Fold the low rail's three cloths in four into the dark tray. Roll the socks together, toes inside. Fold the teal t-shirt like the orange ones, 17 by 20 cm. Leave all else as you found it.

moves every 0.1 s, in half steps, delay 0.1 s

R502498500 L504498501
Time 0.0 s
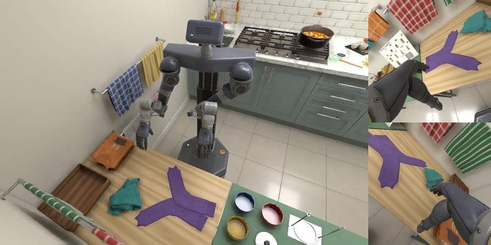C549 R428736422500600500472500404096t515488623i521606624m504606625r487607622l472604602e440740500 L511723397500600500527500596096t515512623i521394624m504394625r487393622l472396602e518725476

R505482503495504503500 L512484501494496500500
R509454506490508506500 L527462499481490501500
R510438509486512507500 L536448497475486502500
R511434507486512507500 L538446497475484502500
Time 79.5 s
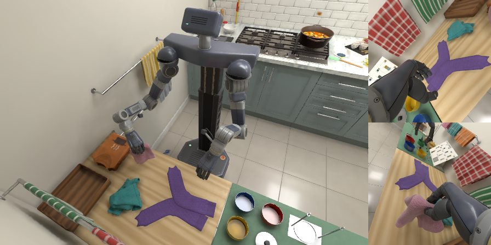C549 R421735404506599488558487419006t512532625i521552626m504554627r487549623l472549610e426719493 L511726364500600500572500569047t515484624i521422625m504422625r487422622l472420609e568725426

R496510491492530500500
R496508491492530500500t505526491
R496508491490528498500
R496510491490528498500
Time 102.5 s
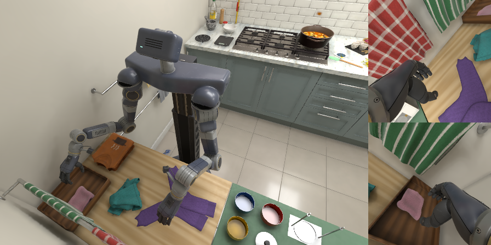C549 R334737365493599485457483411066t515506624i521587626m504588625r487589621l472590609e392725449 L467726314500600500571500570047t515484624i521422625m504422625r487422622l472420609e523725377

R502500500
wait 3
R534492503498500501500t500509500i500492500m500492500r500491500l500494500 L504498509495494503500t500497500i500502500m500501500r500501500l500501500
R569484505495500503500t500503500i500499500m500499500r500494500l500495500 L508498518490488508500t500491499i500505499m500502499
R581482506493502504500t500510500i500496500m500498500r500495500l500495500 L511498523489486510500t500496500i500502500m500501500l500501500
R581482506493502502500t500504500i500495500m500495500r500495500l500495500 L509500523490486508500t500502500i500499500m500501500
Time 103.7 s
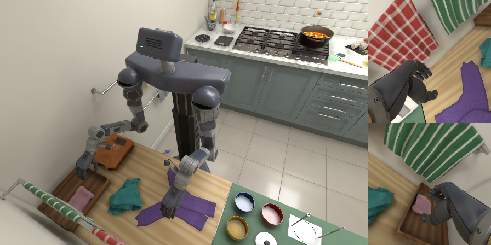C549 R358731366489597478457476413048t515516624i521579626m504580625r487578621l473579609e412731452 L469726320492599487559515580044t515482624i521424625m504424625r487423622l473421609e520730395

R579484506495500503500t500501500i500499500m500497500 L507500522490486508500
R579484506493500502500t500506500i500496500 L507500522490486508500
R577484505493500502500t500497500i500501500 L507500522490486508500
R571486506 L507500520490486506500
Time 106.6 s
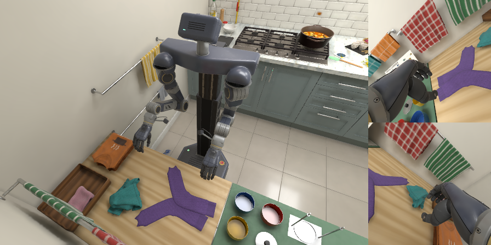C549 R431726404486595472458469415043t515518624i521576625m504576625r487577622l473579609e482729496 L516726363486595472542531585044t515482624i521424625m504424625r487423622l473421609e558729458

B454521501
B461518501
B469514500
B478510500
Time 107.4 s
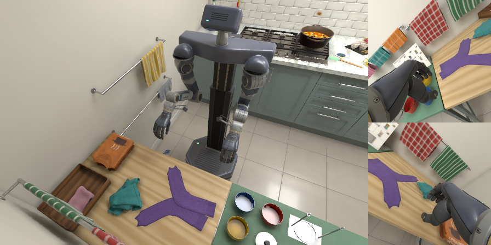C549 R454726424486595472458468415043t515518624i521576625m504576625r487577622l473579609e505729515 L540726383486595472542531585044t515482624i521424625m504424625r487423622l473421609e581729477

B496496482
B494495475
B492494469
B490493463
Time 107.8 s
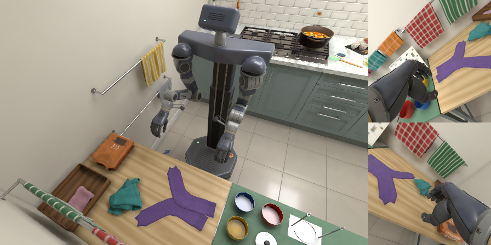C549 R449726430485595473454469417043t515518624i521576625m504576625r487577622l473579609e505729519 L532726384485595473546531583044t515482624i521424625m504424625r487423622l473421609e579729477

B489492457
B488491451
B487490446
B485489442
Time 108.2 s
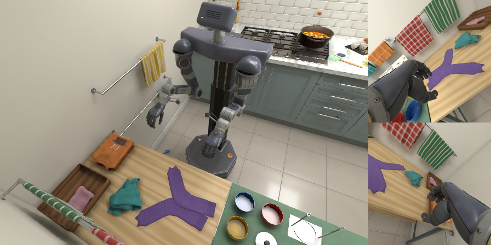C549 R439726449481595475443469424043t515518624i521576625m504576625r487577622l473579609e506729530 L516726393481595475557531576044t515482624i521424625m504424625r487423622l473421609e575729479

B484488437
B483487433
B482486429
B481486426
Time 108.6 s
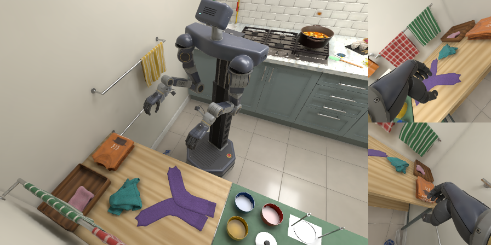C549 R430726479477595479430469436043t515518624i521576625m504576625r487577622l473579609e511729545 L494726409477595479571531564044t515482624i521424625m504424625r487423622l473421609e569729482

B480486424
B480485422
B480485419
B479485418
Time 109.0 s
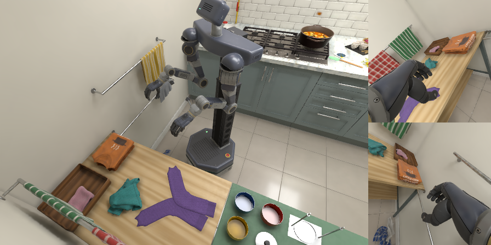C549 R427726517472595485417469454043t515518624i521576625m504576625r487577622l473579609e521729562 L472726434473595485584531545044t515482624i521424625m504424625r487423622l473421609e562729487

B479485418
B479485418
B479485418
B479485419
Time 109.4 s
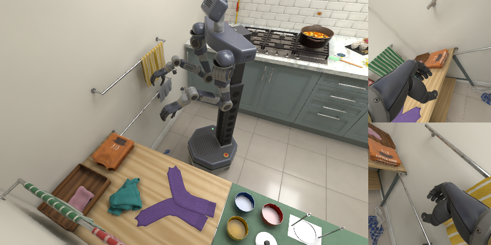C549 R433726558470595493408469477043t515518624i521576625m504576625r487577622l473579609e536729577 L456726466470595493592531523044t515482624i521424625m504424625r487423622l473421609e557729494

B480485421
B481485423
B481486425
B482487428
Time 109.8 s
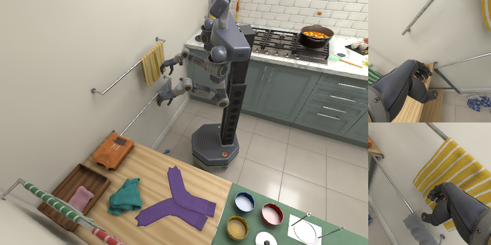C549 R450726595469595500405469501043t515518624i521576625m504576625r487577622l473579609e554729588 L449726500469595500595531499044t515482624i521424625m504424625r487423622l473421609e553729503

B483487432
B484487436
B485488441
B486490446
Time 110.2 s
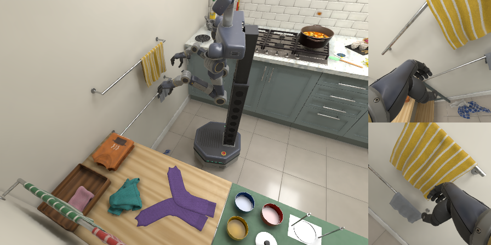C549 R471726623469595507407469521043t515518624i521576625m504576625r487577622l473579609e571729594 L450726530470595507593531479044t515482624i521424625m504424625r487423622l473421609e552729510

B487491450
B489492455
B491492462
B492493468
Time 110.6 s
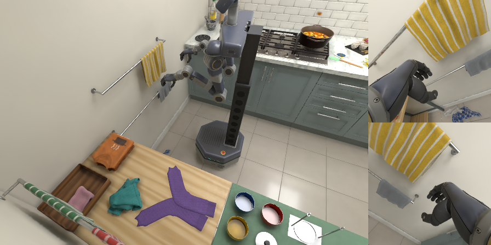C549 R490726640471595512412469535043t515518624i521576625m504576625r487577622l473579609e584729595 L455726552471595511588531464044t515482624i521424625m504424625r487423622l473421609e552729516

B493495474
B495496480
B497497487
B499499494
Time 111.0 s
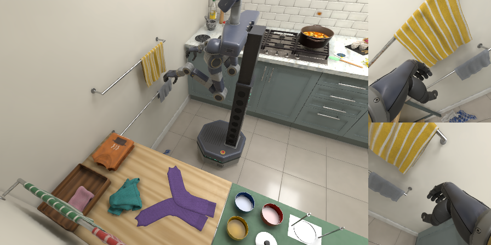C549 R501726648472595514415469542043t515518624i521576625m504576625r487577622l473579609e591729595 L459726563472595514585531457044t515482624i521424625m504424625r487423622l473421609e553729519

hold
hold
hold
hold
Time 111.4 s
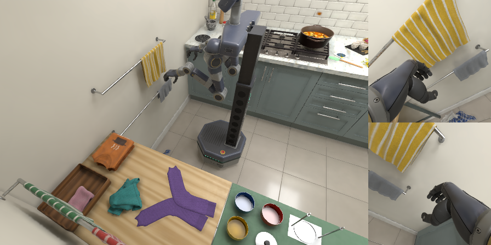C549 R502726648472595515416469543043t515518624i521576625m504576625r487577622l473579609e592729595 L459726564473595514584531456044t515482624i521424625m504424625r487423622l473421609e553729519

hold
hold
R500506500e500506502 L500506500e498506500
R500514498e500516502 L500514498e498516500
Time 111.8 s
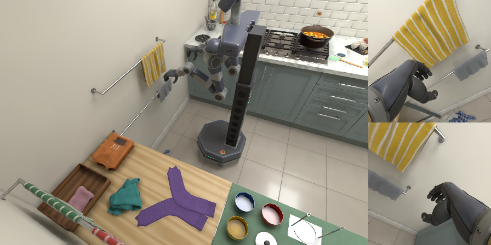C549 R502726648472595515416469543043t515518624i521576625m504576625r487577622l473579609e592729595 L459726564472595514584531456044t515482624i521424625m504424625r487423622l473421609e553729519

R502524499e500526500 L502524499e500526500
R502532499e500534500 L502532499e500534500
R502540499e500538498 L502540499e502538500
R502548499e502538490 L502548499e508538502
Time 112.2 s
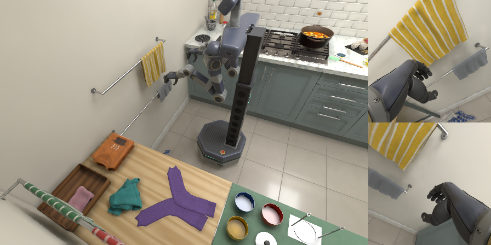C549 R502732648472595515416469543043t515518624i521576625m504576625r487577622l473579609e592734595 L459732564473595514584531456044t515482624i521424625m504424625r487423622l473421609e553734519

R502550500e502538490 L502550500e510538502
R502544500e501540496 L502544500e504540501
R502538499e500540502 L502538499e498540500
R502538499e500540502 L500538498e498540500
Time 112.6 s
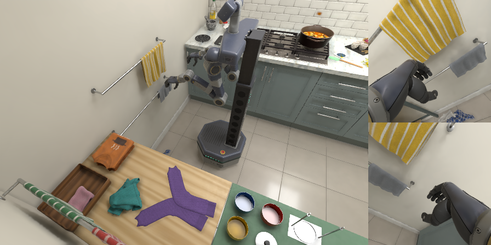C549 R502742648472595515416469543043t515518624i521576625m504576625r487577622l473579609e593743593 L459742564473595514584531456044t515482624i521424625m504424625r487423622l473421609e555743520

R502536499e500540502 L500536498e498540500
R502538499e500540500 L502538499e500540500
R502540500e500540500 L502540499e502540500
R502538499e500540502 L502538499e498540500
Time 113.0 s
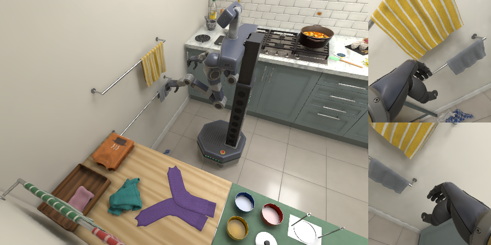C549 R502751648472595515416469543043t515518624i521576625m504576625r487577622l473579609e593752594 L459751564472595514584531456044t515482624i521424625m504424625r487423622l473421609e555752520

R500538498e500540500 L502538500e498540500
R500538498e500540502 L502536500e498540500
R502540499e500540500 L502538499e500540500
R502538500e500540500 L500540498e500540500
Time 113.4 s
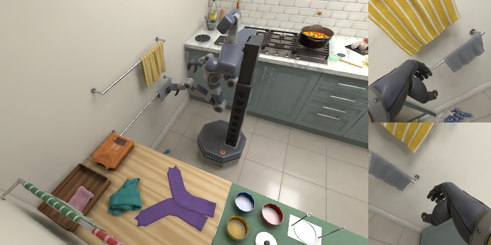C549 R502760648472595515416469543043t515518624i521576625m504576625r487577622l473579609e593761594 L459760564473595514584531456044t515482624i521424625m504424625r487423622l473421609e554761520

R502536500e498540501 L502536499e498540500
R502538499e500540500 L502538499e500540500
R502538499e500540502 L502538500e498540500
R502536499e500540502 L502538500e498540500
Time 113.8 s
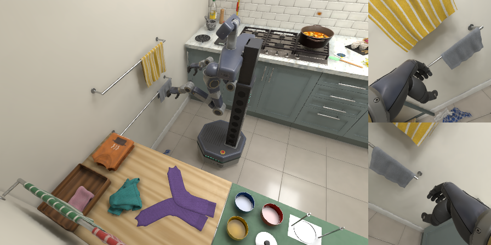C549 R502769648472595515416469543043t515518624i521576625m504576625r487577622l473579609e593770593 L459769564472595514584531456044t515482624i521424625m504424625r487423622l473421609e555770520

R502538500e500540502 L500538498e500540500
R502540500e500540500 L500540498e500540500
R500538498e500540502 L502538499e498540500
R500532498e498542508 L502532499e494542499
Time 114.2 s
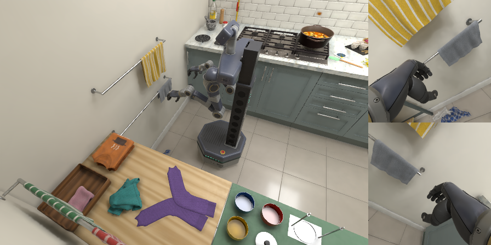C549 R502778648472595515416469543043t515518624i521576625m504576625r487577622l473579609e593779594 L459778564472595514584531456044t515482624i521424625m504424625r487423622l473421609e554779520

R502522500e497540514 L502522499e486540497
R502512500e498524510 L502512500e490524498
Re500508502 Le498508501
hold
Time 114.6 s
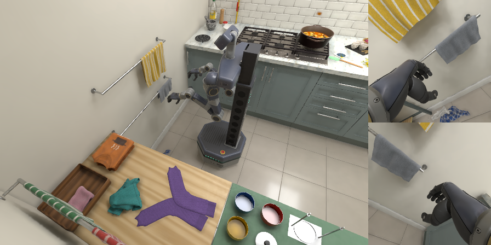C549 R502783648472595515416469543043t515518624i521576625m504576625r487577622l473579609e592787596 L459783564473595514584531456044t515482624i521424625m504424625r487423622l473421609e552787519

hold
hold
hold
hold
R502500499e508502510
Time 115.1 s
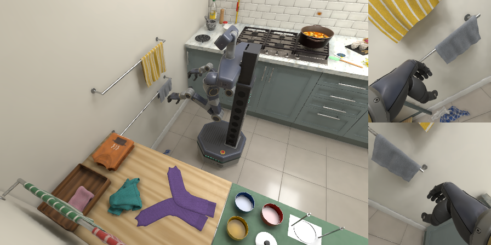C549 R502783648472595515416469543043t515518624i521576625m504576625r487577622l473579609e592786596 L459783564473595514584531456044t515482624i521424625m504424625r487423622l473421609e553787519

Re509502515
R496500499502500507500t500503500i500499500r500499500l500498500 L498500501502500507500t500497500i500501500r500501500l500501500
R489502501508500517500t500508500i500496500m500498500 L492502506508500517500t500492499i500504500m500502500
R484504500513500524500t500502500i500499500m500499500l500499500 L492506508513500522500t500497500i500501500m500501500r500501500l500501500
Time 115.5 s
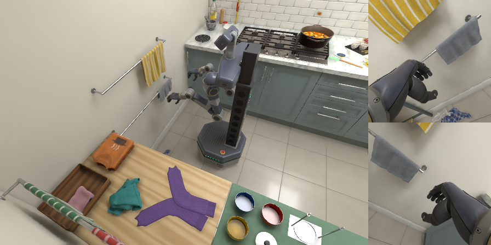C549 R501784648469594516417465543041t515519624i521575625m504576625r487576622l473578609e594786596 L458783564469594516583535457042t515481624i521424625m504424625r487423622l473421609e554787520

R484504500514500526500t500498500 L492506508514500526500t500502500
R484504500514500524500 L491504510514500526500t500504501
R484506500513500524500 L489504510514500526500
R484506500512500526500 L487504511514500526500
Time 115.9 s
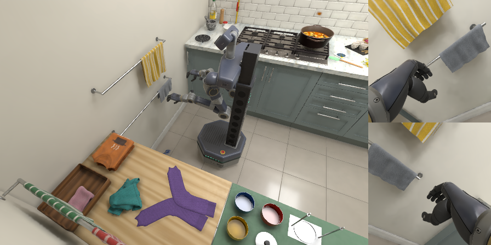C549 R496784649452584525425446538040t515519624i521575625m504575625r487576622l473578609e599782585 L455784567452584525575554461041t515481624i521425625m504425625r487424622l473422609e567782522

R484504500514500526500 L489506512512500526500
R483504502514500526500 L489506510512500526500
R483504502514500526500 L489504510514500526500
R481504501514500526500 L487504509514498526500
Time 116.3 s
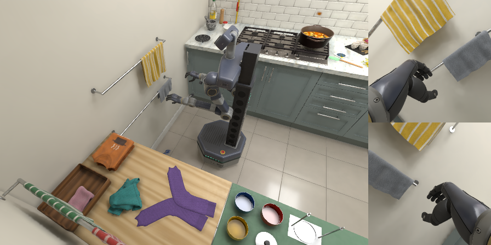C549 R492785649436570532438429532041t515519624i521575625m504575625r487576622l473578609e605780585 L452785570437570533562571467042t515481625i521425625m504425625r487424622l473422609e570780517

R481506501512500526500 L487506509514498524500
R481506503512502526500 L487506509514500524500
R481506501514502526500 L487504511514500526500
R481504501514500524500 L489504512512500526500
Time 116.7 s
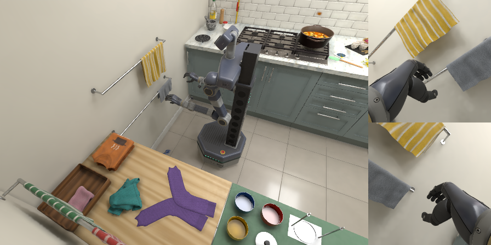C549 R487786650425553539453415525041t515519624i521575625m504575625r487576622l473578609e610782596 L448786572425553539547585476042t515481625i521425625m504425625r487424622l473422609e563782502

R481504501514500524500 L488504514512500526500
R481504501514500526500 L488506514514500526500
R481506501512500526500 L487506511514500526500
R472506497511496523500 L484506521513502524500
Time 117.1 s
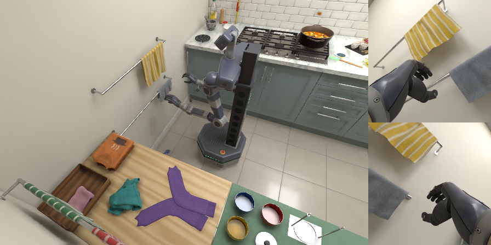C549 R482786651416533543471406515041t515519624i521575625m504575625r487576622l473578609e607785604 L445787575416533543529594485042t515481625i521425625m504425625r487424622l473422609e554784500

R457504491509492521500 L482504539512506519500
R446504486508488518500 L479504550510510517500
R444504486508488517500 L476504552509510515500
R444504486508488517500 L476504552509510515500
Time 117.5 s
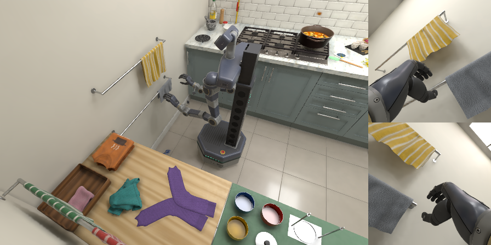C549 R471787649409516539485401507041t515519624i521575625m504575625r487576622l473578609e596788609 L440787584415516550514599492042t515481625i521425625m504425625r487424622l473422609e546787508

R444504484508488518500 L478504552510510517500
R444504484508488518500 L476504552510510517500
R442504485506486516500 L476504552508510517500
R452502492505490512500 L477502542507508512500
